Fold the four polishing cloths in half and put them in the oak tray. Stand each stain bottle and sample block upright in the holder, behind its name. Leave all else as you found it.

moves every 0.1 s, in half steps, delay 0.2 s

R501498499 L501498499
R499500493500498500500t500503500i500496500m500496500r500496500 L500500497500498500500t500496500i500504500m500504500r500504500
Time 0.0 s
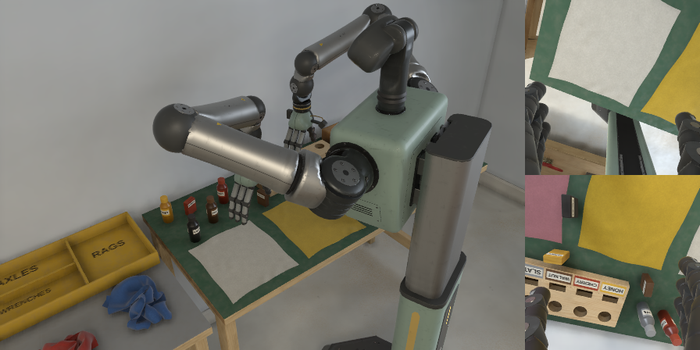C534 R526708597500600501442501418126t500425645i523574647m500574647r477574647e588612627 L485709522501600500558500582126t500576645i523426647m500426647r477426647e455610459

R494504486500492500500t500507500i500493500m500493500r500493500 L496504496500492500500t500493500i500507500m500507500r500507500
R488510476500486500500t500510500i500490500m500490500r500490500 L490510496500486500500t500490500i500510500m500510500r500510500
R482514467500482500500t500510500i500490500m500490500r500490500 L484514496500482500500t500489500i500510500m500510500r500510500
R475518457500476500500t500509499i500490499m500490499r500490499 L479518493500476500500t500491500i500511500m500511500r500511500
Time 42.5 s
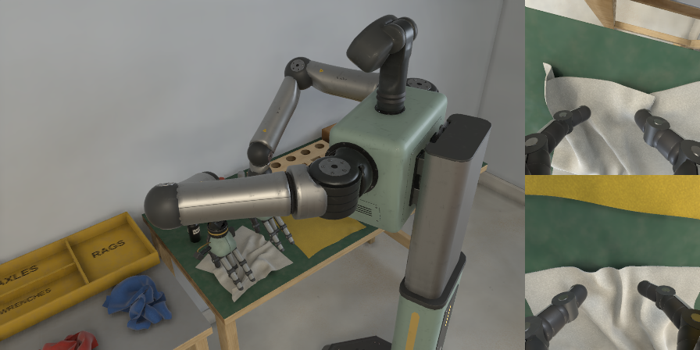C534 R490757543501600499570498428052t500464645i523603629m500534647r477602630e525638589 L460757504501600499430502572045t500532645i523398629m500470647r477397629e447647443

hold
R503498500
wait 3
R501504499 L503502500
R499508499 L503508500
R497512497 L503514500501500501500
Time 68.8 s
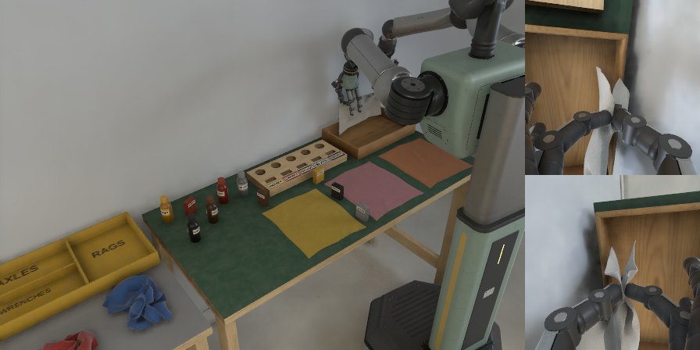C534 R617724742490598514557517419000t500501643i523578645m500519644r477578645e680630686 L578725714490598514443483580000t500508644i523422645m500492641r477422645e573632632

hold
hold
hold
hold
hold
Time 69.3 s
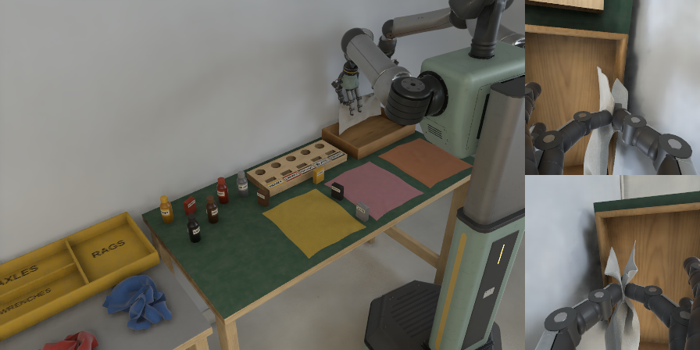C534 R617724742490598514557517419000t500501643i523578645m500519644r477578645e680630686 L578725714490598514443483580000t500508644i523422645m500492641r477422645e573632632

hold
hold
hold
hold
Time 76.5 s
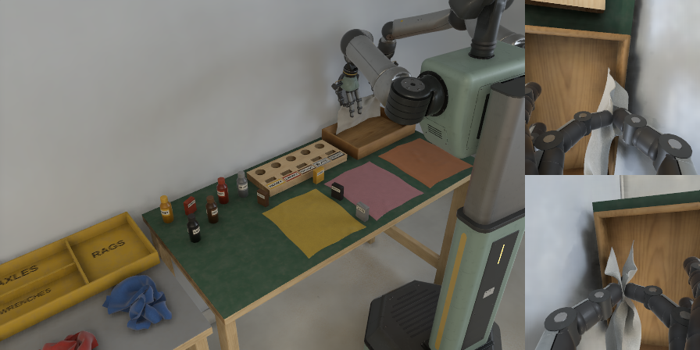C534 R617727742490598514557517419000t500501643i523578645m500519644r477578645e680631686 L578728714490598514443483580000t500509644i523422645m500493640r477422645e573633632

R501520496 L506516486499502499500
R503520494499498499500 L506516486497500497500
R501520493 L507516487497500497500
R503520492497500497500 L507516487
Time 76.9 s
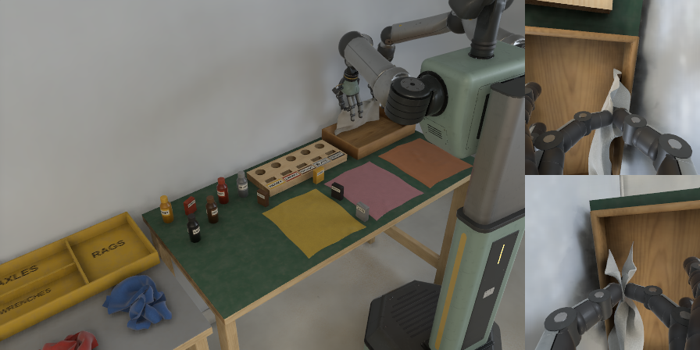C534 R617732742490598514557517419000t500501643i523578645m500519644r477578645e679634686 L579732712491599513443484581000t500509644i523422645m500493641r477422645e571635632

R506520492 L506518489499500499500
R506518489499500499500 L503518492499500499500
R509516486499500499500 L503518492499500499500
R510514485499500499500 L503518492499500499500
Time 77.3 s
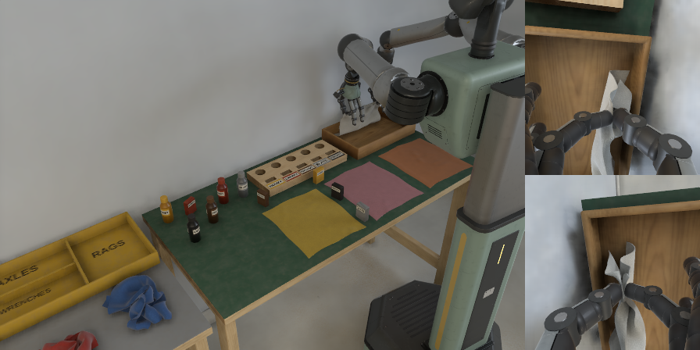C534 R617737741491599512557515419000t500501643i523578645m500519644r477578645e677637686 L581736710492599511443486581000t500509644i523422645m500493641r477422645e571637632

R510512482499500499500 L501518493
R512510480497500497500 L501518493499500499500
R511510483 L503520492
R510510485 L503516492499500499500
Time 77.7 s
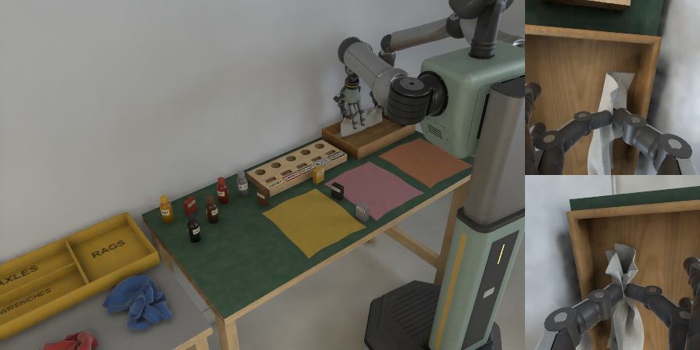C534 R619741739492599511558513419000t500501643i523578645m500519644r477578645e679639687 L581740709493599510443488581000t500509644i523422645m500493641r477422645e571640633

R509508486499500499500 L501512493
R506504489 L500510494
R503502492 L500506494
hold
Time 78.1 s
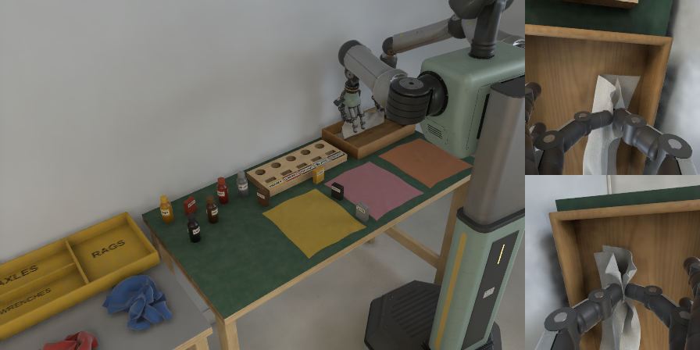C534 R621743736494599509558511419000t500501643i523578645m500519644r477578645e680639688 L582744708494599509443489581000t500509644i523422645m500493641r477422645e572643633

R501498496 L500498497
L500498497
hold
hold
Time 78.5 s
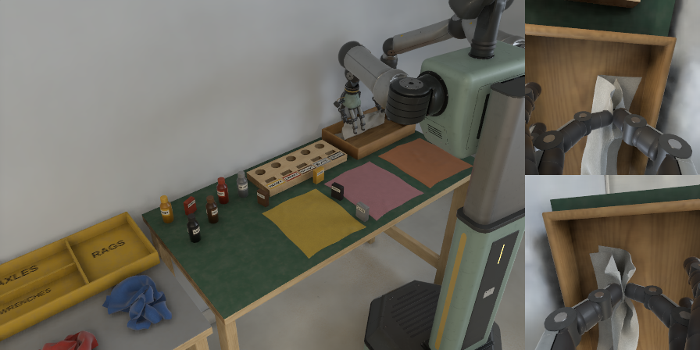C534 R622744735494599509558511419000t500501643i523578645m500519644r477578645e681639688 L582745708494599509443489581000t500509644i523422645m500493641r477422645e572643633

hold
R500498494500502500500 L497498500
R500498492 L496498504
R502498490 L493498507501500501500
R502498487499500501500 L490496510
R503500483497500500500 L489498514501500501500
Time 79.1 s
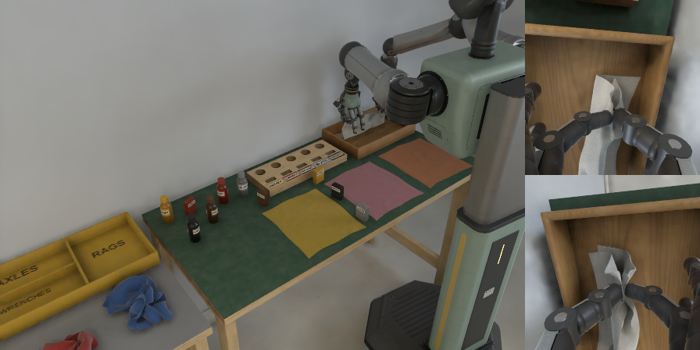C534 R622744734494599509557511419000t500501643i523578645m500519644r477578645e681639688 L581745709494599509443489581000t500509644i523422645m500493641r477422645e573644633

R504500482 L489500517503500503500
R506500483499502499500 L489500514e530530507
R507502485 L491502511
R507502485497500497500 L493508507501500501500
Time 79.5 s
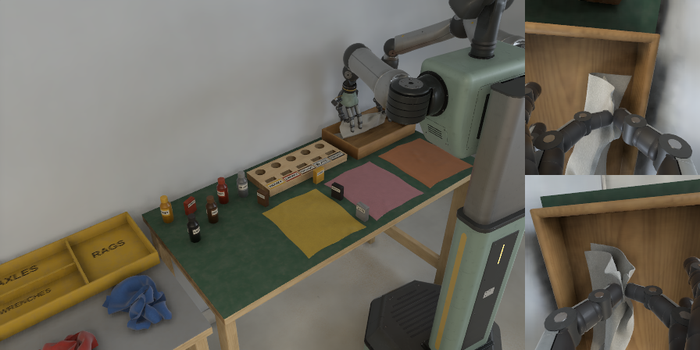C534 R623744732494600508558510419000t500501643i523578645m500519644r477578645e683639688 L579745713493599510443487581000t500509644i523422645m500493641r477422645e577646634

R507502485 L497514500
R509502483497500497500 L499518493
R509502483 L503518489
R507502485497500500500 L506514483499500499500
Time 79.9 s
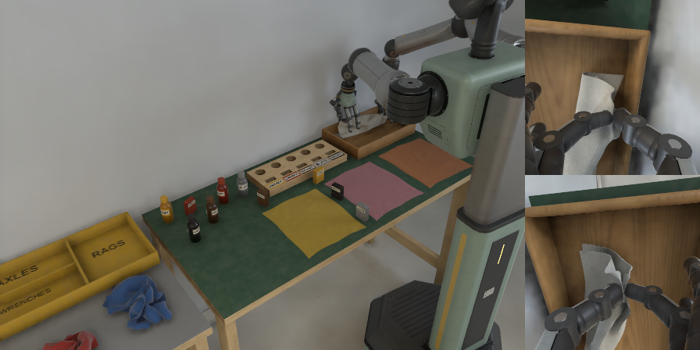C534 R624745729496600506557508418000t500501643i523578645m500519644r477578645e684639688 L578747715492599511443487581000t500509644i523422645m500493641r477422645e581651635

R507502485496500499500 L510510479497500497500
R507502485 L512510477
R506502483499500499500 L512508477497500497500
R507502485499500499500 L512506477
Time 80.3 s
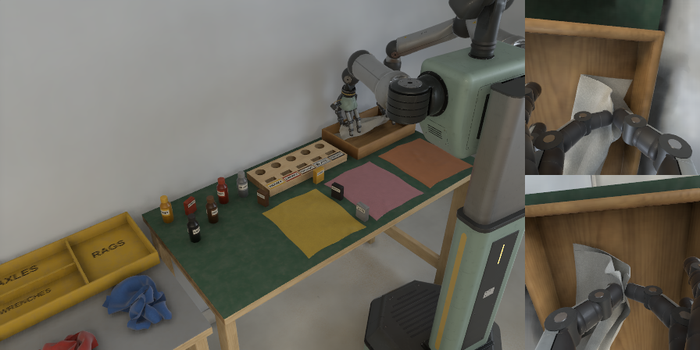C534 R626746726497600504557505418000t500501643i523578645m500519644r477578645e685639689 L579751713493599509443488581000t500509644i523422645m500493641r477422645e580652635

R507502485497500497500 L512508477497500497500
R509502486 L512510477497500497500
R509502486499500499500 L512512477497500497500
R509502486499500499500 L509514480497500497500
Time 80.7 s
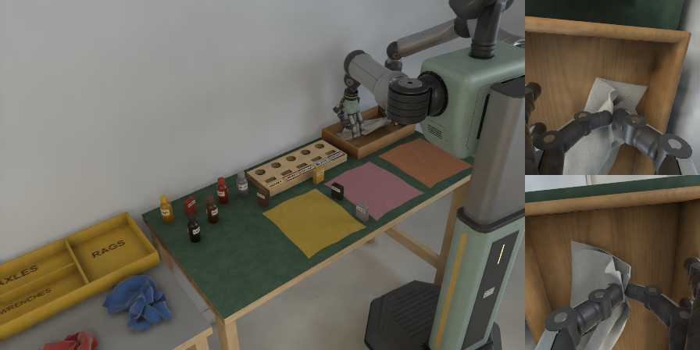C534 R627747723498600502557503418000t500501642i523578645m500519644r477578645e686639689 L582753709494600508443491581000t500509644i523422645m500493641r477422645e576652634

R507502485499500499500 L510514482497500497500
R506502486499500499500 L509512483
R507502487499500499500 L507510485499500499500
R504500490 L504508487
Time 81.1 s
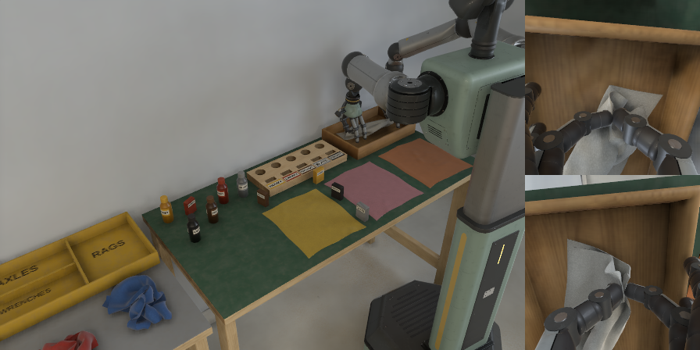C534 R629748721499600501558501418000t500501642i523578645m500519644r477578645e688639689 L584757706496600505443493582000t500509644i523422645m500493641r477422645e575653634

R503500494 L503504492499500499500
R501498496 L501500493
hold
hold
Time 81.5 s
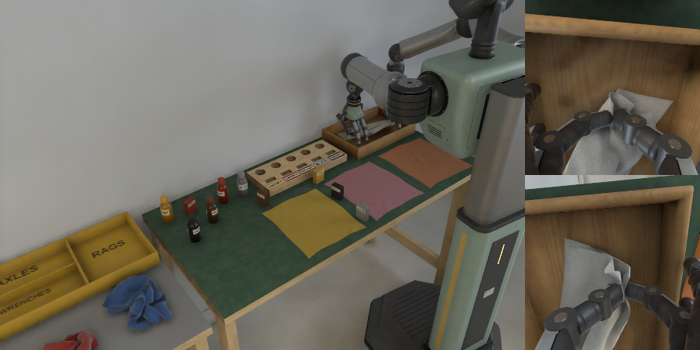C534 R630749719500600500558500418000t500501642i523578645m500519644r477578645e689640689 L585759704497600504442495582000t500509644i523422645m500493641r477422645e574654634

hold
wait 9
L500494494
L500490494
L500484494497500500500
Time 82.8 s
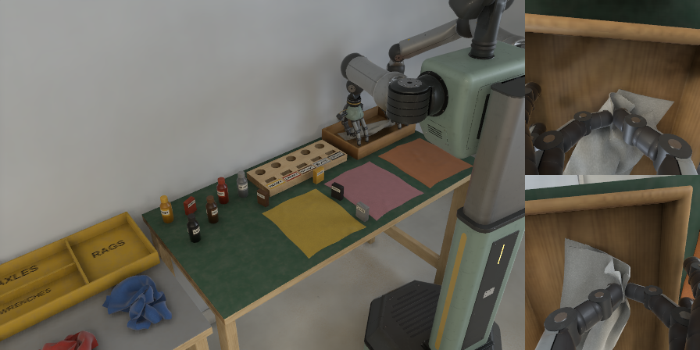C534 R630749719500600500558500418000t500501642i523578645m500519644r477578645e689639689 L586759704497600504443495582000t500509644i523422645m500493641r477422645e574654634

R503498497 L503478492496498499500
L504470490497498497500
L504468490497500497500
R500498497 L507474485496500499500
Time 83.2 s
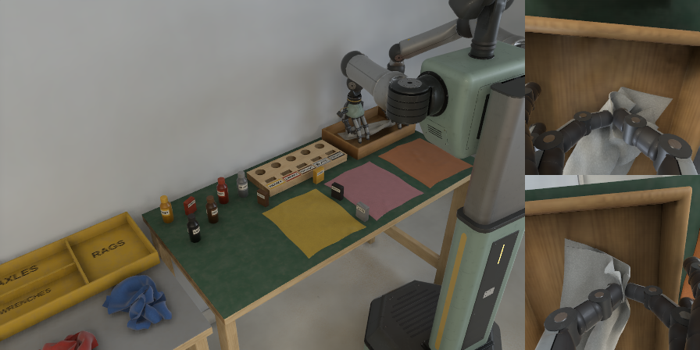C534 R631749719500600500558500418000t500501642i523578645m500519644r477578645e689639689 L586755703498600502442497581000t500509644i523422645m500493641r477422645e574652634

L509480480496500499500
R503498497499500499500 L513486476
R503498497 L516494470
R501498499 L519498468
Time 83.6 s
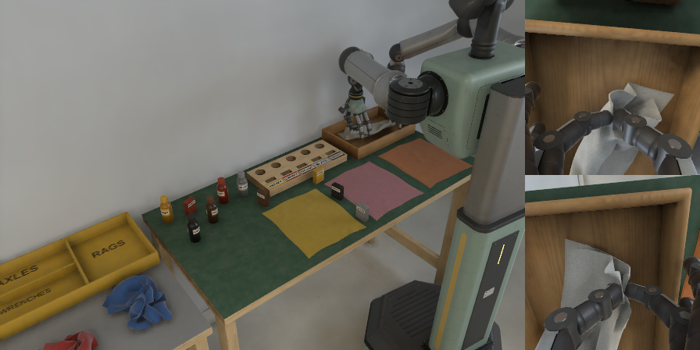C534 R631749719500600500558500418000t500501642i523578645m500519644r477578645e689639689 L588750700499600500442500581000t500509644i523422645m500493641r477422645e572648633

R501498499 L517498469
L517498469
R503498497 L516498470
L516498473
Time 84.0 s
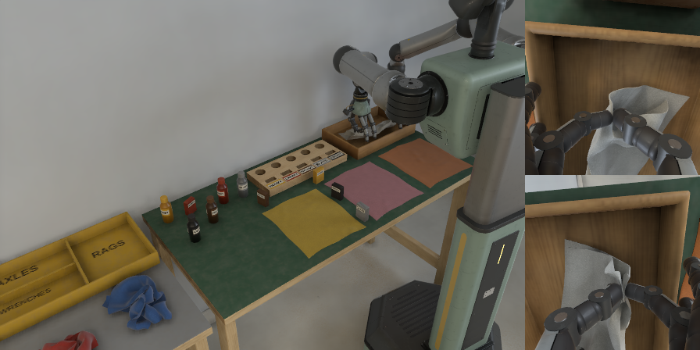C534 R631749719500600499558499418000t500501642i523578645m500519644r477578645e689640689 L592750694499600500442500582000t500509644i523422645m500493641r477422645e567646632

L513498479
L509498486
L504500490
L501500493
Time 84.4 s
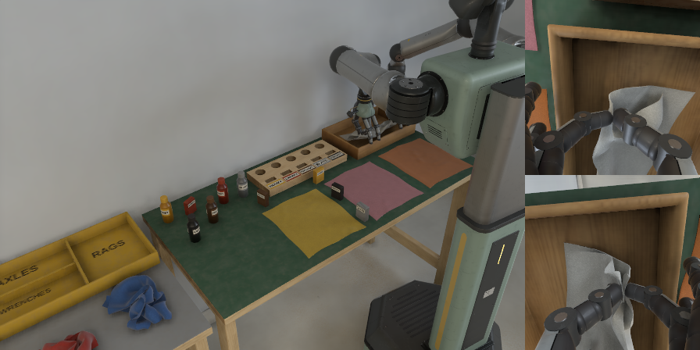C534 R632749719500600499558499418000t500501642i523578645m500519644r477578645e689640689 L595750689499600500442500582000t500509644i523422645m500493641r477422645e564646630

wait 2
Rt500526481m500460477 Lm500532480
Rt500514490i500506496m500470486r500506497 L500498497501500499500t500481488i500493497m500522489r500494497
Rt500488500i500517490m500492498r500514492 Lt500504498i500483491m500498502r500486492
Rt500470502m500509502r500523485 Lt500521501i500481489m500480506r500481489
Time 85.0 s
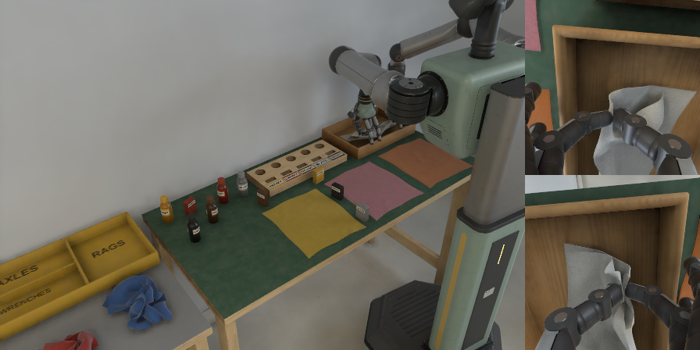C534 R632749719500600499558499418000t500501642i523578645m500519644r477578645e689640689 L595750689499600500442500581000t500509644i523422645m500493641r477422645e563646630

Rt500469502i500514491m500513503 Lt500523501i500485490m500475506r500485490
R501498499t500472501i500511491m500516503r500511491 Li500490492r500489492
Rt500486500i500509493m500507501r500504496 Lt500510500i500494494m500491501r500492494
Rt500495500
